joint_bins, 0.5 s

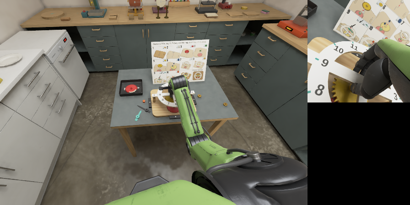R joints 23 13 97 -84 16, 593 -267 89, 0 -4 -100, 95 -30 1, 19, tips 15 32 124, 23 64 125, 6 67 125, -10 43 56. Torso joints 771. Base. Camera 122 -21 669, 59 -17 -79, -27 -96 0

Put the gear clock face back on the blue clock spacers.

127 128 125 132 128 10 128 128 128 128 128 128 128 128 128 128 128 128 128 128 128 128
